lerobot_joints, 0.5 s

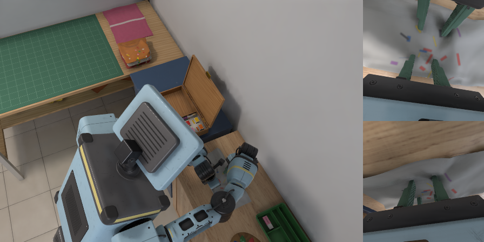R joints 112 0 -95 42 -78 96 -139, 572 -36 18, -34 0 -94, 2 -100 -1, 38. L joints 98 8 -84 98 49 -96 87, 495 -34 16, 35 1 -94, 3 -100 0, 38. Torso joints 375. Base. Camera 81 -514 1445, 24 51 -83, 91 -41 1
{"right_j1.pos": 112.2, "right_j2.pos": -0.1, "right_j3.pos": -95.2, "right_j4.pos": 42.4, "right_j5.pos": -77.5, "right_j6.pos": 95.7, "right_j7.pos": -138.6, "right_grip.pos": 34, "left_j1.pos": 98.5, "left_j2.pos": 7.9, "left_j3.pos": -83.5, "left_j4.pos": 97.9, "left_j5.pos": 49.5, "left_j6.pos": -95.7, "left_j7.pos": 87.5, "left_grip.pos": 34, "t1.pos": 374.8, "forward.pos": 0.0, "left.pos": 0.0, "turn_left.pos": 0.0}

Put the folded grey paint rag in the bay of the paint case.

{"right_j1.pos": 111.8, "right_j2.pos": 0.0, "right_j3.pos": -95.3, "right_j4.pos": 42.7, "right_j5.pos": -77.7, "right_j6.pos": 95.2, "right_j7.pos": -138.4, "right_grip.pos": 34, "left_j1.pos": 98.3, "left_j2.pos": 7.9, "left_j3.pos": -83.7, "left_j4.pos": 97.4, "left_j5.pos": 49.2, "left_j6.pos": -95.2, "left_j7.pos": 87.1, "left_grip.pos": 34, "t1.pos": 374.5, "forward.pos": 0.0, "left.pos": 0.0, "turn_left.pos": 0.0}
